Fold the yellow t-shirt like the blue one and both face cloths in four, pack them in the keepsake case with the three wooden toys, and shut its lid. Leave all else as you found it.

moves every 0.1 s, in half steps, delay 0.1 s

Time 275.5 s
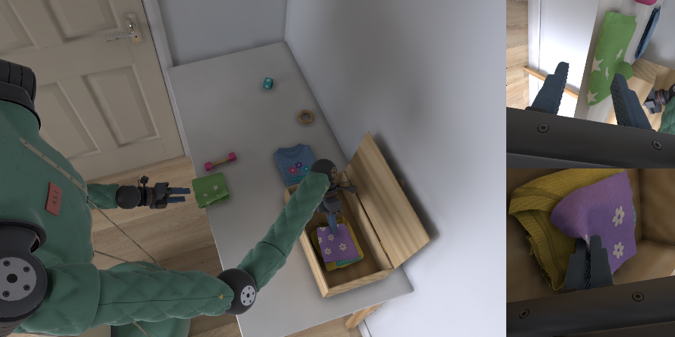C559 R565834376521571433521430432003e483772311 L434845418584547526545412514048e266787394

hold
hold
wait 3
R499498496
hold
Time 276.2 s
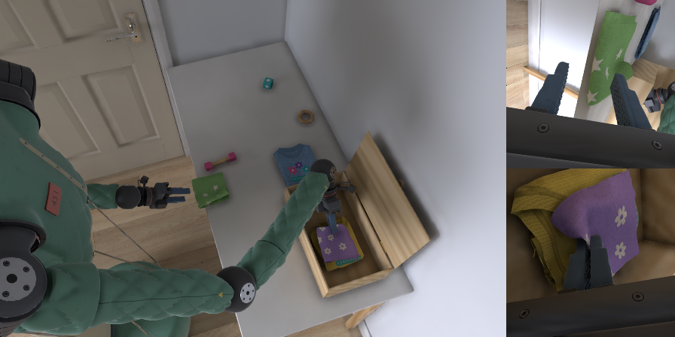C559 R565834376521571432521429432003e482772312 L434845418584547526545412514048e266787394

hold
hold
R498496498502500500506
R498496498502500500512
R498496498502500502500
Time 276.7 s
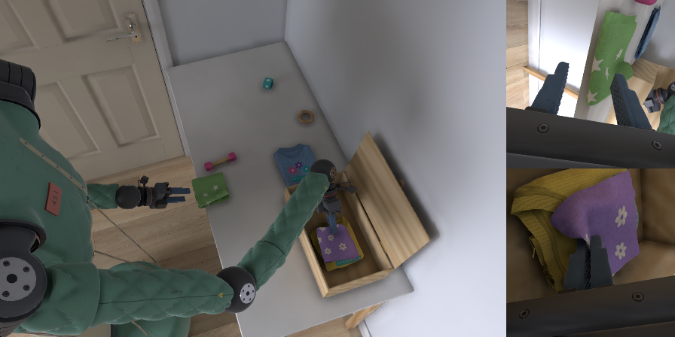C559 R565834376521571433521430432003e482772311 L434845418584547526545412514048e266787394

R498494500502500502500
R497494505504500501500
R495496507507500503500
R494496510509500502500
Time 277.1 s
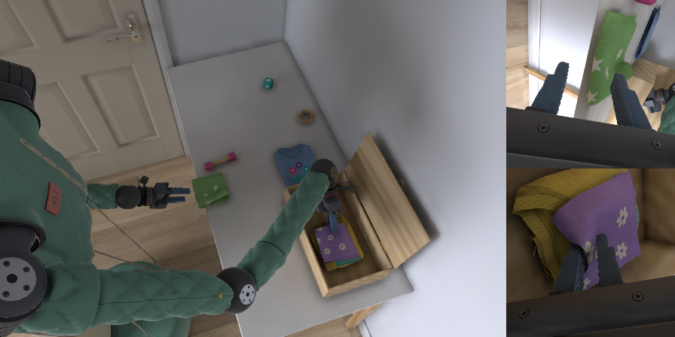C559 R565834377520573434521431431015e482773311 L434845418584547526545412514048e266787394

R494496510509500502500
R494494510507500503500
R496494509507500503503
R496496511508500500500
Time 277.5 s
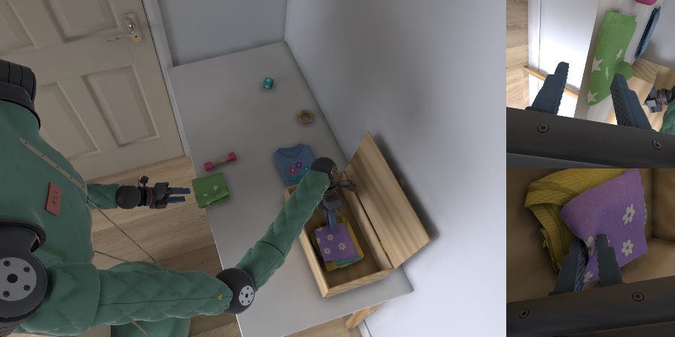C559 R564833380519577439523436427015e482773311 L434845418584547526545412514048e266787394

R494496512509500502500
R494496510507500503497
R496494509507500503500
R496494509509500502500
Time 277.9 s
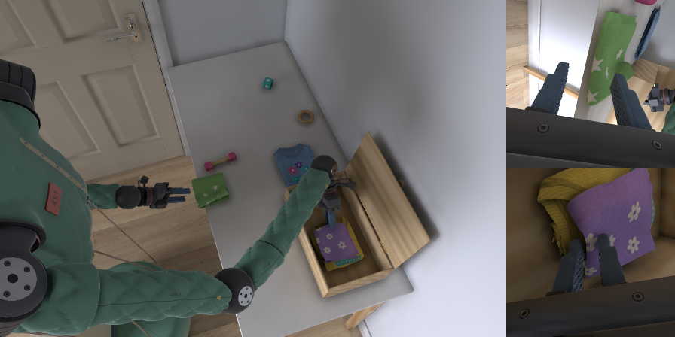C559 R563833382517580443524440423018e481774311 L434845418584547526545412514048e266787394

R496492509508500500504
R495486505
R495476503
R496470501
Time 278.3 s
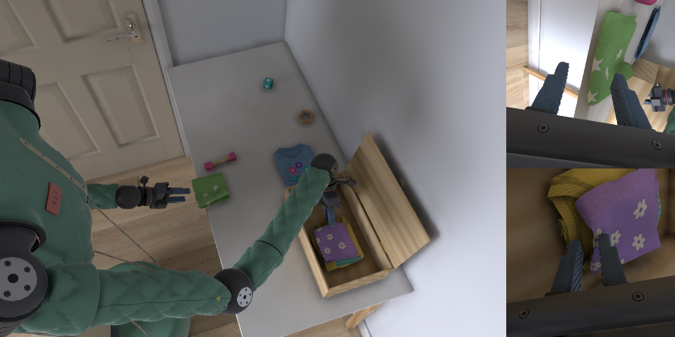C559 R563832384517583447524444421019e481774311 L434845418584547526545412514048e266787394

R496468501
R494468499
R493470497
R495470497500496500503
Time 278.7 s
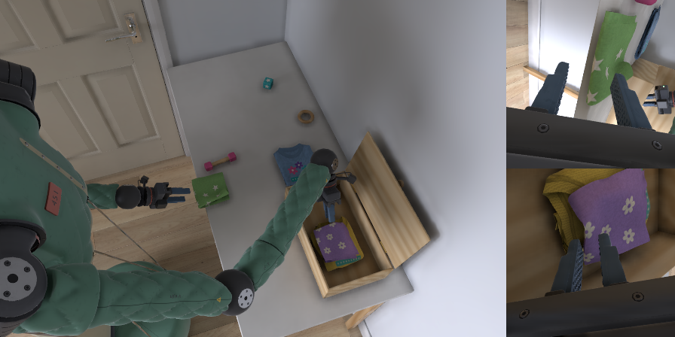C559 R562826385517583447524444421019e481774310 L434845418584547526545412514048e266787394

R495470495500492500500
R492470494500488498500
R492472490497482497503e512494473
R492472490497480497500
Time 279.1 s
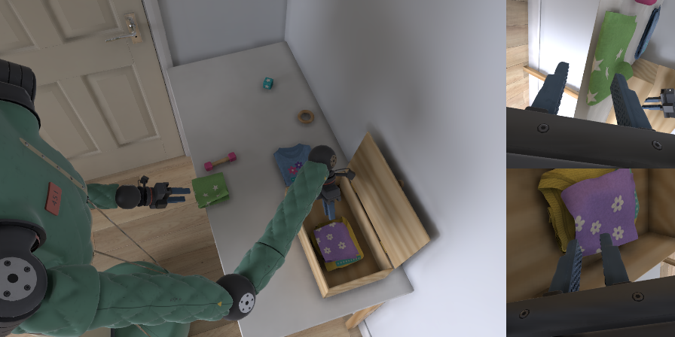C559 R561820385520583448528444422022e482774306 L434845418584547526545412514048e266787394

R493470487499480496500
R491470488499480496500
R493472485497480497500
R491472486497480497500
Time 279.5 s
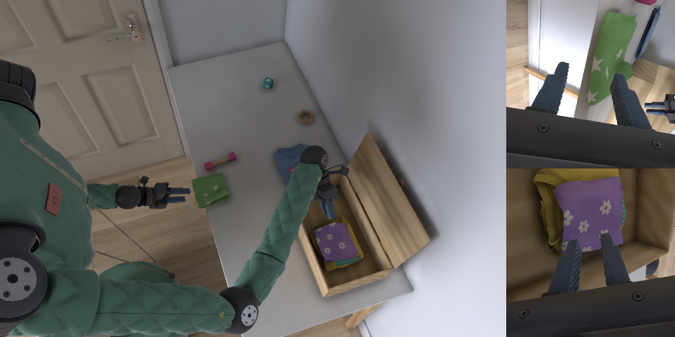C559 R559814382531581450538442428023e484773298 L434845418584547526545412514048e266787394

R490472484497480497503
R488472482499480496500
R489472480499480496504
R489474478497480497500
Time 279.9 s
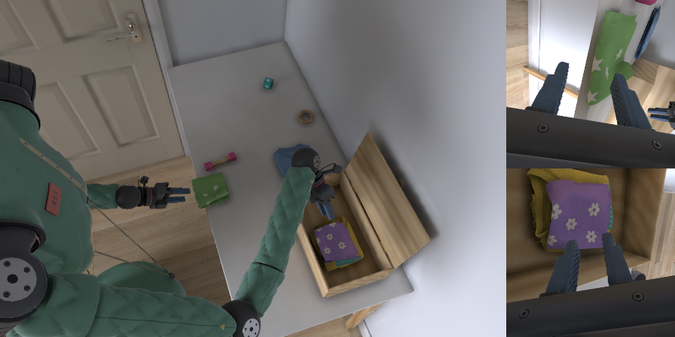C559 R557809379540579455547439436026e485772289 L434845418584547526545412514048e266787394

R489476478498482498500
R488474476500480498500
R488474476499480496500 L500498500
R488476472497480497500 L504498501
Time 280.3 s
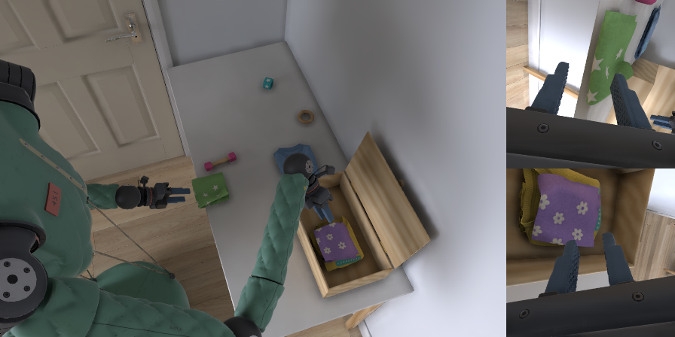C559 R555803375549578461555438444027e486771278 L434845418584547526545412513048e266787394

R486476472497480497503 L511498504
R485476471499480496500 L517500504
R487478470499480496500e504482446 L520500506
R487480468497482497500e504480446 L520500506
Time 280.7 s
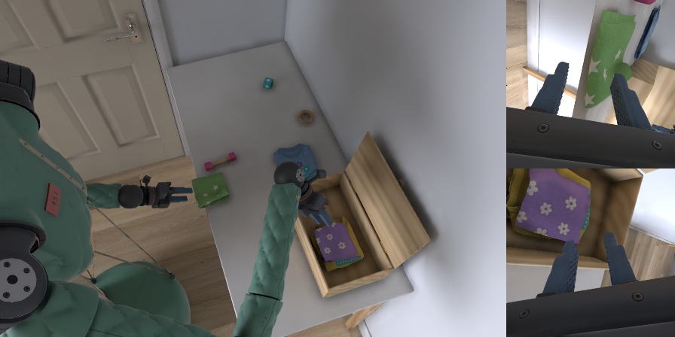C559 R552799369556576468561435454030e487769266 L437845418584547526545412513048e268789395

R486480466497482497500 L522500507
R484480465499480496500 L522500507
R483480463499480496500 L522500507
R483480461497480497503 L522500507
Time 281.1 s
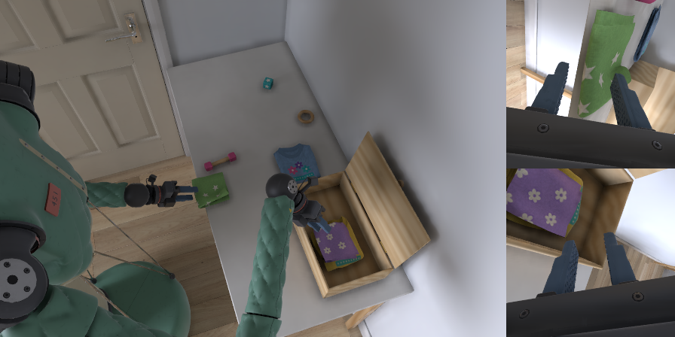C559 R550795362563574475565433464030e487765253 L442846420584547526545412513048e273792398

R485482458497480497500 L520500506
R485484458497480497500 L517500504e521514520
R482484457497480497500 L513498505500500500489
R482484455499480496500
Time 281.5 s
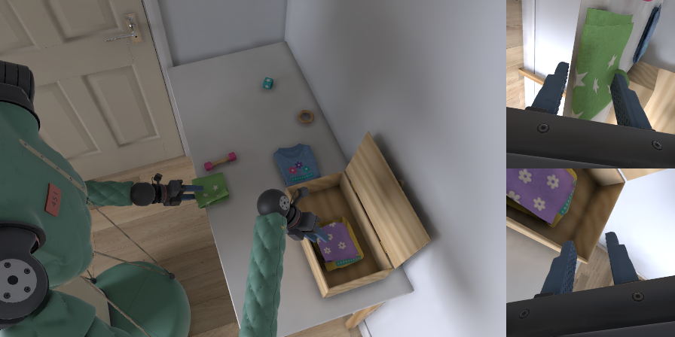C559 R547791353568572484568430476033e484760239 L447846421584547526545412513048e277795401

R481484453499480496500 L496496501500500500479
R481486451497480497503 L493494497
R481488451497480497500 L492494500500500498492
R482488449499480496500 L492496500
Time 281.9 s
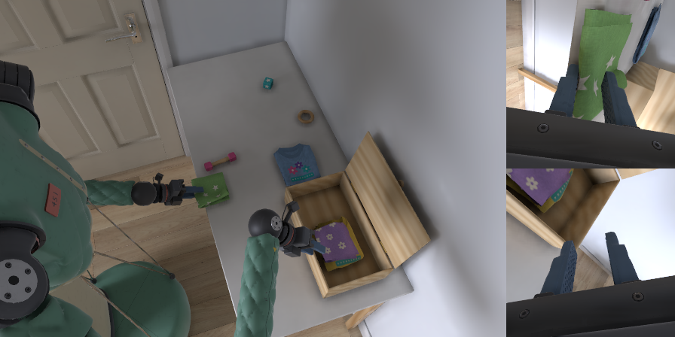C559 R543789344571570493569429486033e480754223 L447846421584547526545412513027e277795401

R482490449499480496503e475454426 L494498499500500500492
R481490445497480497500 L494500499
R479492443497480497500 L494500501500500500495
R479492441499480496500 L494500501500500500495
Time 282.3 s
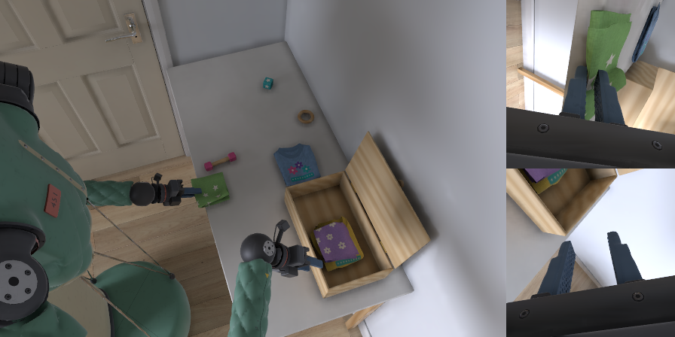C559 R540787330574568504568426499037e474744206 L446845421585547526545411513011e276795401

R481494441499480496500
R480494439499480496500 L496502501
R479496435497480497503
R479498433497480497500
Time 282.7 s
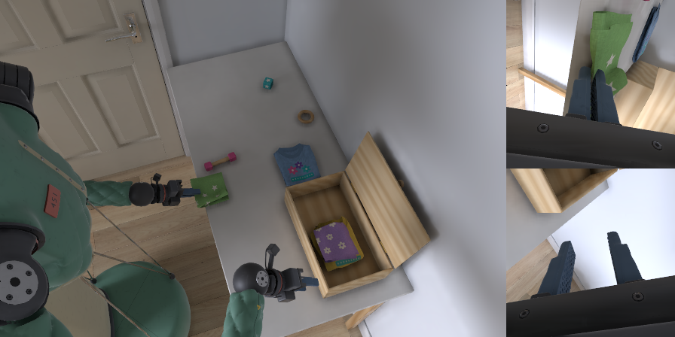C559 R535786317574565514565424510037e464733189 L445845421585546526544411513003e276795401

R480498439497482497500
R485498462500488498500
hold
hold
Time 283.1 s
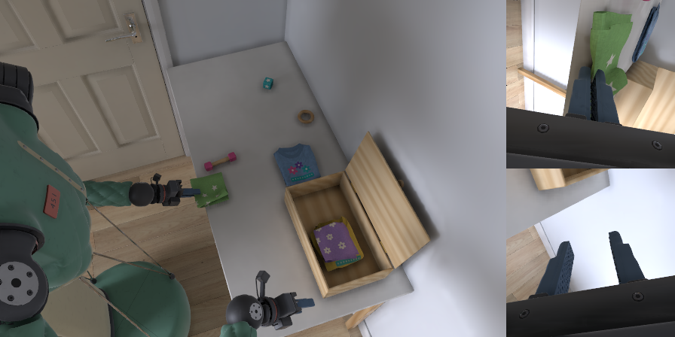C559 R532786304573564523561423519040e454720177 L445845421585546526544411513003e276795401

hold
L498500500
hold
hold
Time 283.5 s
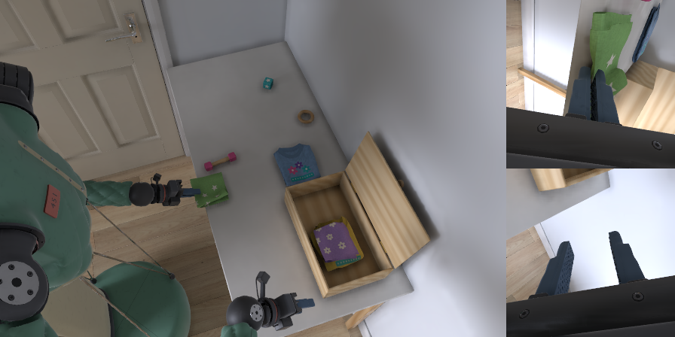C559 R532787305573564523561423519040e454720177 L445846421585546526544411513003e276795401

hold
hold
R497496505
hold
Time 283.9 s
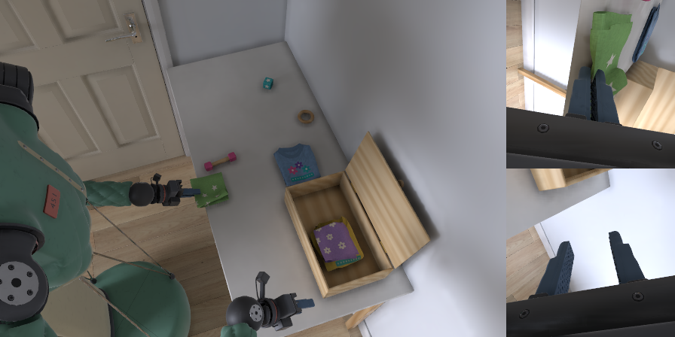C559 R532786304573564523561423519040e454720177 L445846421585546526544411513003e276795401

hold
hold
L498492500498500502500
L498486500497500507500
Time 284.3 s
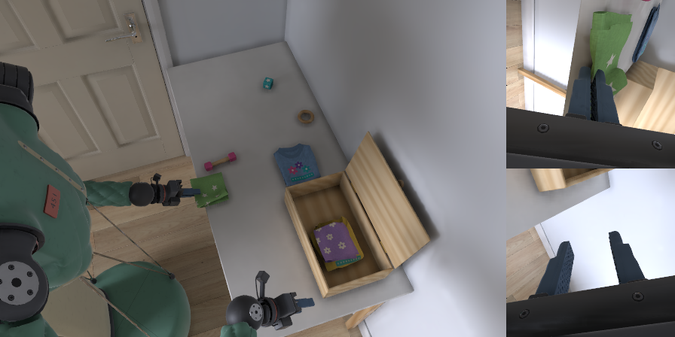C559 R532786305573564523561423519040e454720177 L445845421585546526544411513003e276795401

L500482502497500507500
L500480502497500507500
L500474502496500509500e509502541
L502468502496500511500e512504546
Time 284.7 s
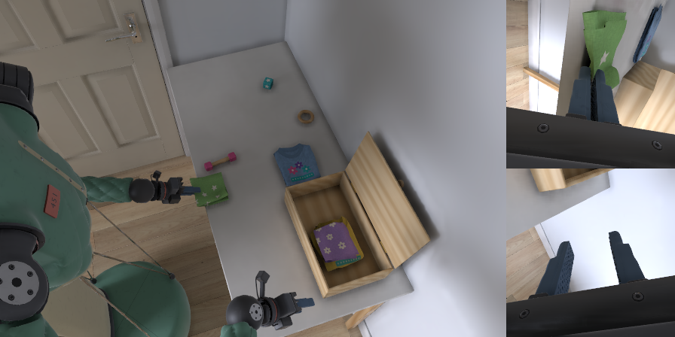C559 R532786305573564523561423519040e454720177 L446842421582551525549414515003e276795406

L507466503496500511500e518508545
L509468504496500509500e523512538
L512466506496500509500e526512535
L513466505498500511500e532514534
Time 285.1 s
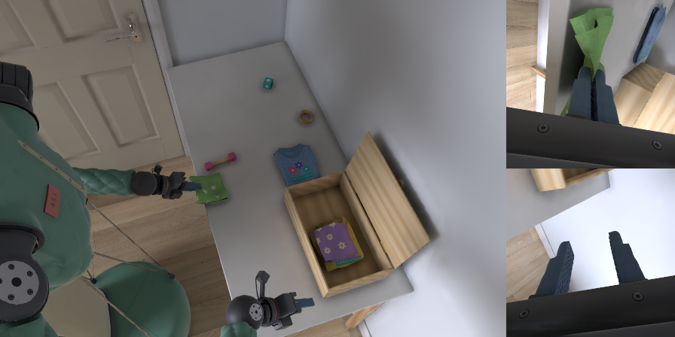C559 R532786305573564523561423519040e454720177 L448835421578558524556419517003e279796415

L515466505498500511500
L515468505496500511500
L518466506496500511500
L520468508496500509500
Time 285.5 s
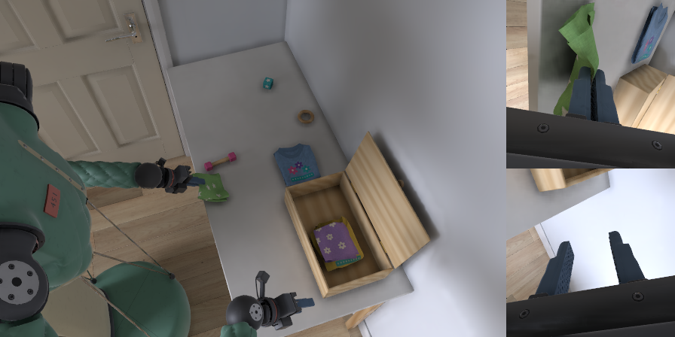C559 R532786305573564523561423519040e454720177 L451828422572565523562424519003e285799422

L522468507496500509500e551522526
L522470505496500511500e555522525
L524468505496500511500
L524470507496500511500
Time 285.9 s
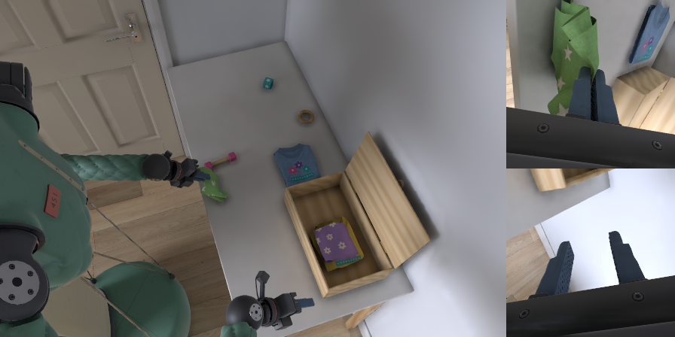C559 R532786305573564523561423519040e454720177 L457821423567571521568430521003e295803427

L526470506496500511500
L526470506496500509500
L526472505496500509500
L528472504498500511500e571518513
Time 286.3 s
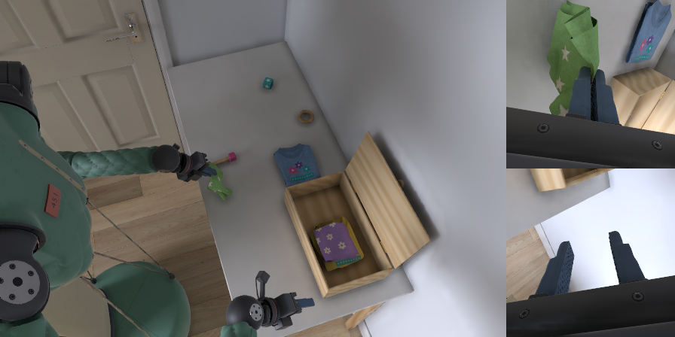C559 R532786305573564523561423519040e454720177 L462816424562576519573435523003e307807429

L530472504498500511500
L530472504496500509500
L531470499497500507500
L536466496
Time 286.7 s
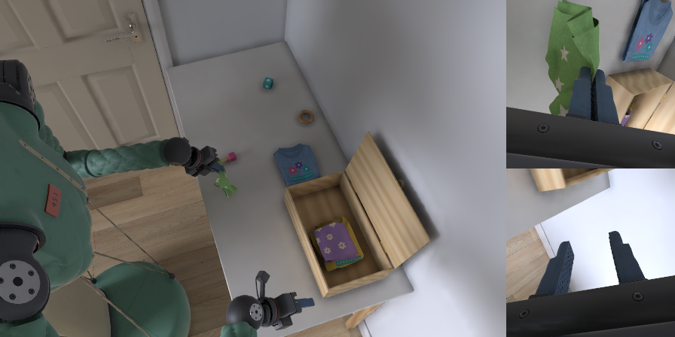C559 R532786305573564523561423519040e454720177 L469811425556581517577441524003e321810431

L539466491500506500500
L541466489500512502500e568506522
L540468487500516502500e572502529
L542468486500518502500
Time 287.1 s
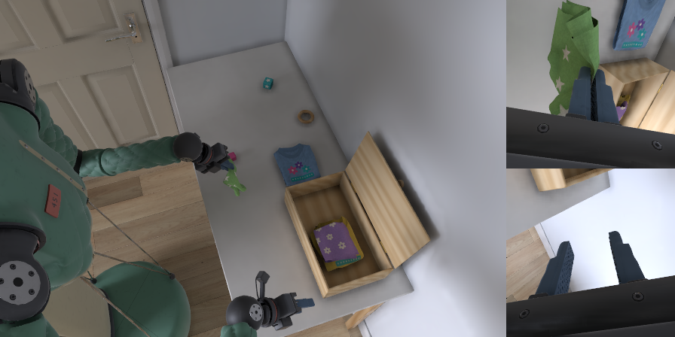C559 R532786305573564523561423519040e454720177 L479803423555582515580443519003e335812432

L546468484503520503500
L547468481503520503500
L548470477500520502500
L550470475500520502500
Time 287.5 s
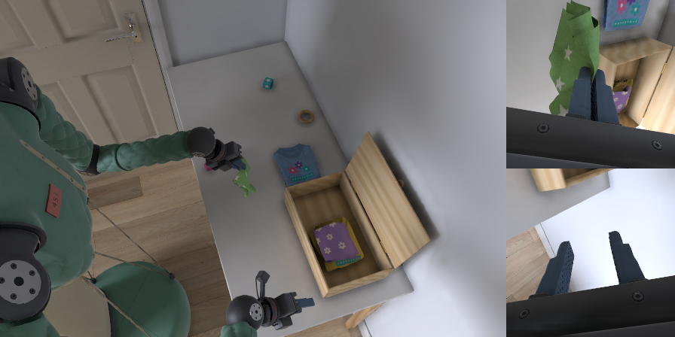C559 R532786305573564523561423519040e454720176 L489797419555583508583445506003e350812437

L550472475501520504500
L548472475501520504500e579488515
L549474473500520502500
L551476472500520502500
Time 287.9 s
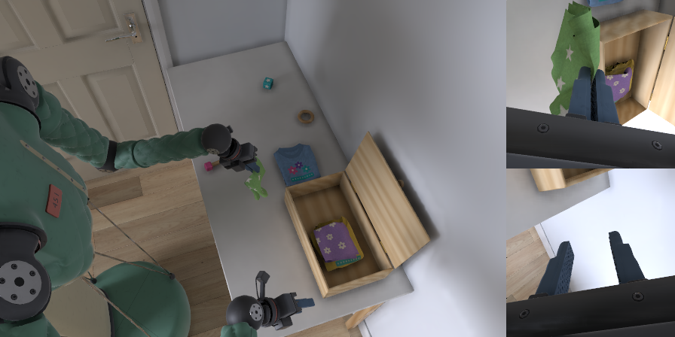C559 R532786305573564523561423519040e454720176 L501791413553585501585447493003e365811440

L551478470503520503500
L552476466503520503500
L550478466500520502500
L550480466500520502500
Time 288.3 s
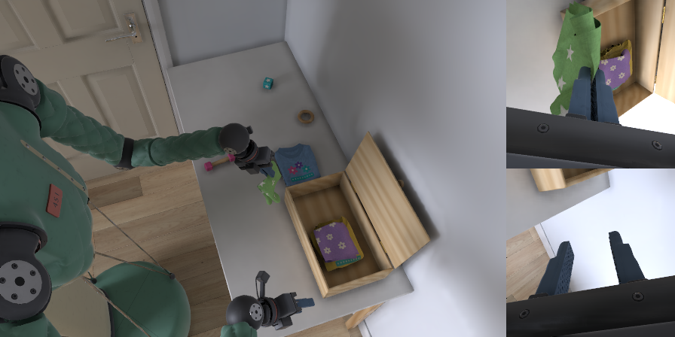C559 R532786305573564523561423519040e454720176 L513787405550586494584450479003e381807440

L548484467501520504500e572478500
L550484466501520504500
L548486467500520502500
L547486463500520502500
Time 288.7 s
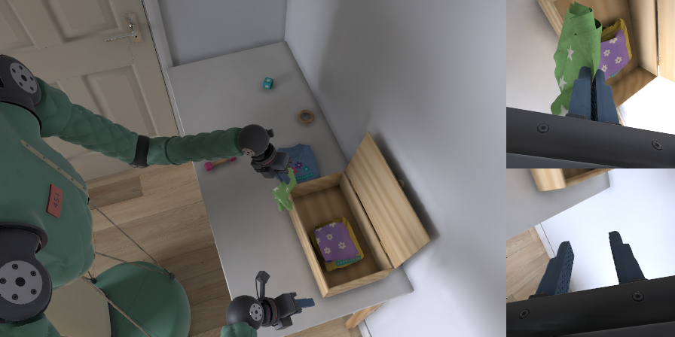C559 R532786305573564523561423519040e454720176 L524784398546588488581452467003e395803440

L545486463502520502500
L545488463503520503500
L543492464501520504500
L543492464500520502500
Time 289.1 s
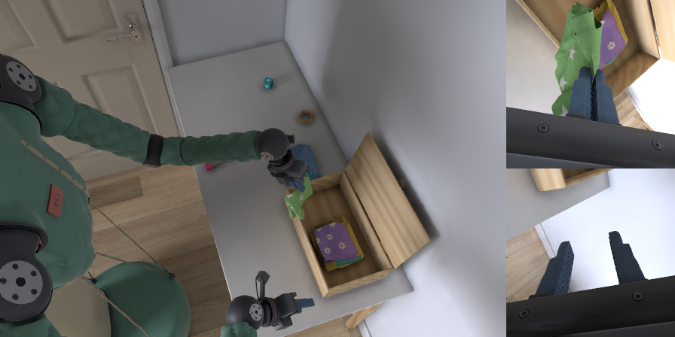C559 R532786305573564523561423519040e454720176 L535782389542589482576455454003e408798438

L541494464500520502500
L539494465500520502500
L539496463500520502500
L537498465503518503500
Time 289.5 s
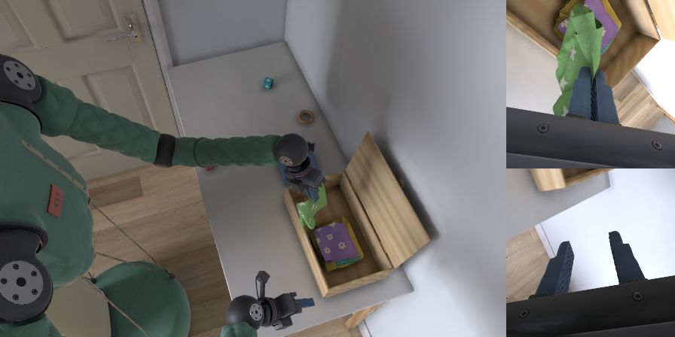C559 R532786305573564523561423519040e454720176 L544782381537590477569457442003e419793434

L535500464503520503500
L535500465500520502500e550468487
L532502468500520502500
L529504467502520502500
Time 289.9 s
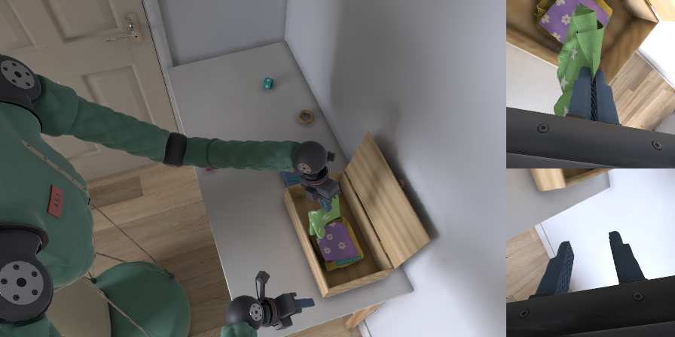C559 R532786305573564523561423519040e454720176 L553783373531591473561459432003e429787432

L528504467502518502500
L526506470501518504500
L524508470501520504500
L524510472500520502500
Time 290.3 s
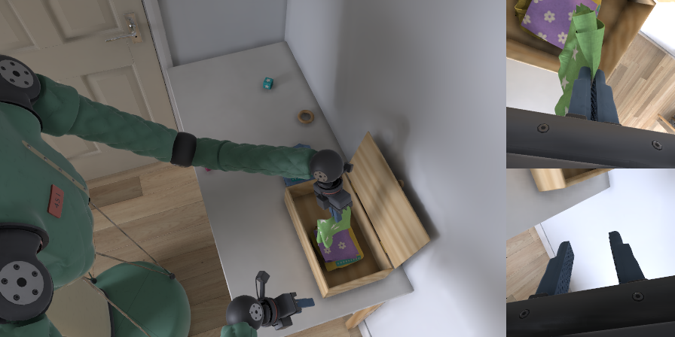C559 R532786305573564523561423519040e454720176 L560785366524592471551462423003e437782428

L523510474500520502500
L519512475503520503500
L517512474503520503500
L515514476500520502500
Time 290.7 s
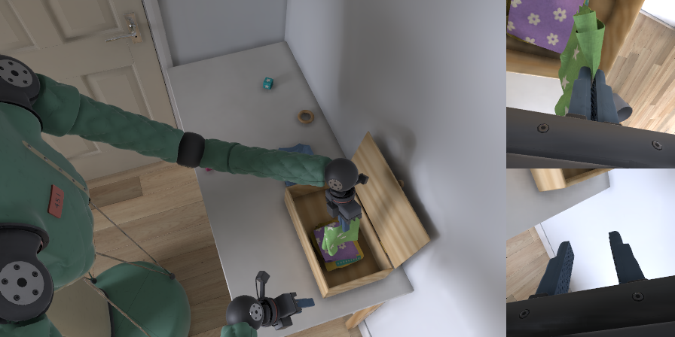C559 R532786305573564523561423519040e454720176 L565788360517593469540465416003e443777425

L514514480500520502500
L512514481502518502500
L511516483502512502500
L509518486
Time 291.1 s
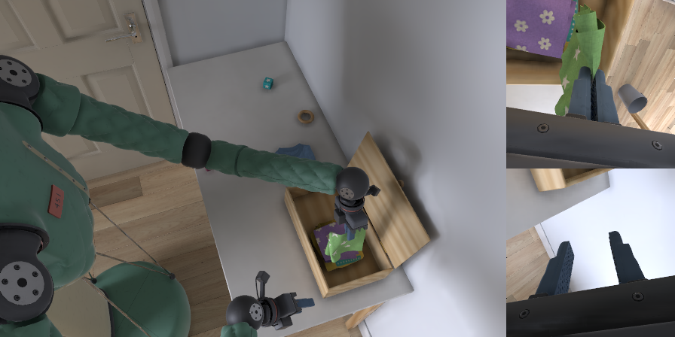C559 R532786305573564523561423519040e454720176 L568792355511594468529466410003e448772421

L506518488
L504520489
L502520491
L501522494
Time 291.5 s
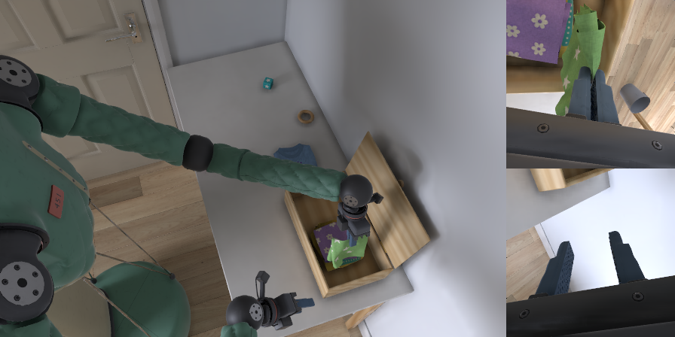C559 R532786305573564523561423519040e454720176 L570797352510594468528466410003e450771418

L502522498
L500520500
L498510500
hold
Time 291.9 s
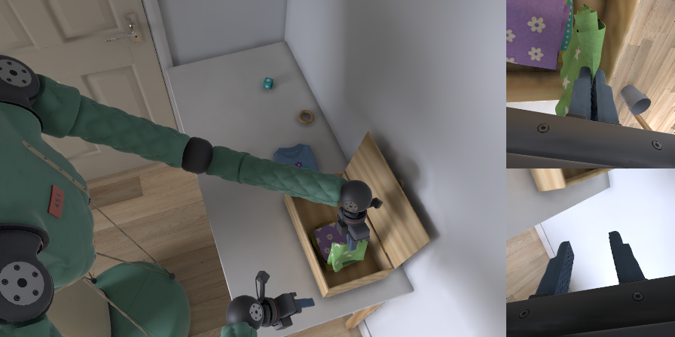C559 R532786305573564523561423519040e454720176 L571803351510594468528466410003e449772417

hold
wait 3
L497494503
hold
hold
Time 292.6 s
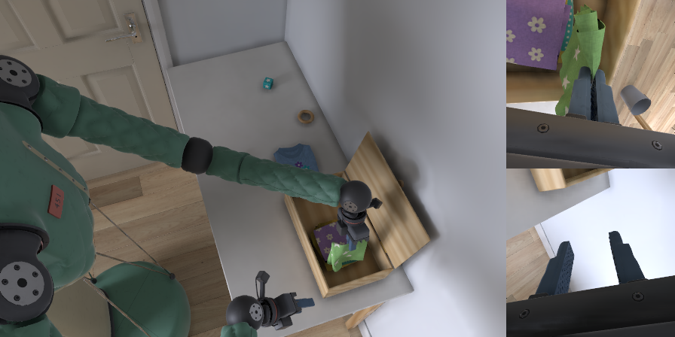C559 R532786305573564523561423519040e454720176 L571803351510594468528466410003e449772417

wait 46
L498504498
L499514496498500498500
L499516496
L500512500
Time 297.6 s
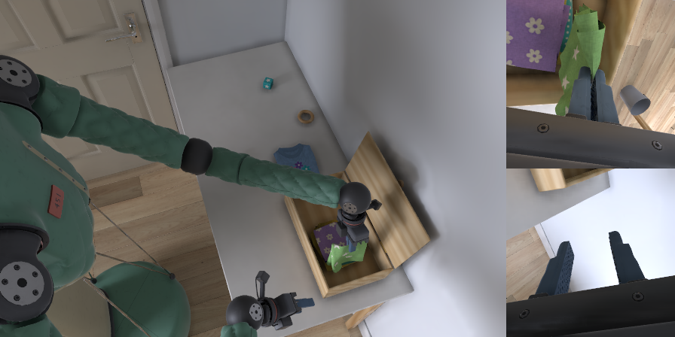C559 R532786305573564523561423519040e454720176 L571805351511594467528466410003e449773416

L497510505498500500500
L494508512
L491506523495500497500
L488502529493500497500
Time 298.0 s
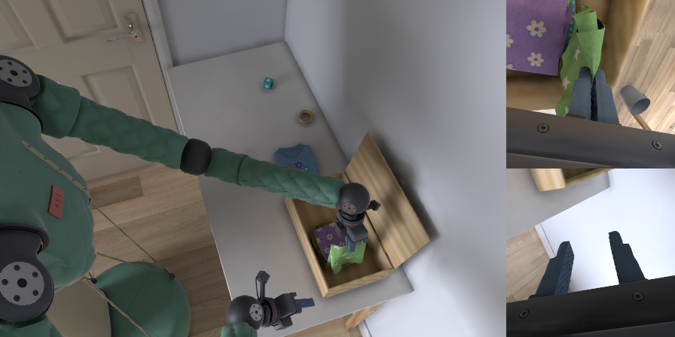C559 R532786305573564523561423519040e454720176 L571808352511593466528464411003e448774416

L488500529491500498500
L490498527491500498500
R498498500 L489502525493500497500
L491502523493500497500
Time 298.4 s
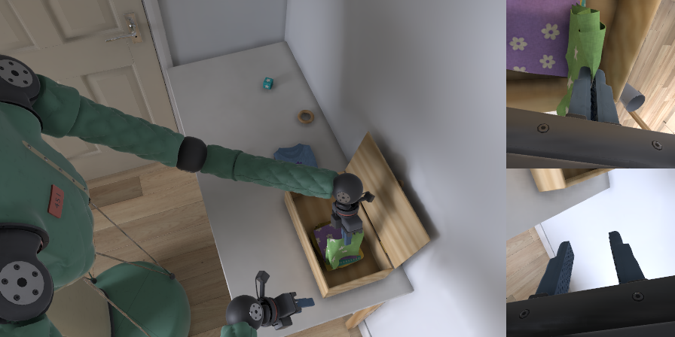C559 R532786305573564523561423519040e454720176 L569809358512591461527459413003e444777421

L491502523491500498500
L491504523491500498500e495500513
L491506525493500497500
L491506523493500497500
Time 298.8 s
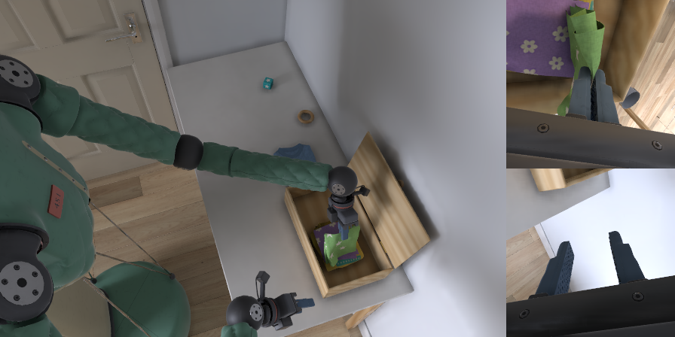C559 R532786305573564523561423519040e454720176 L568810363514589456526453416003e440780424

L490508521491500498500
L492508520491500496500
L493508522493500495500
L490512521493500497500
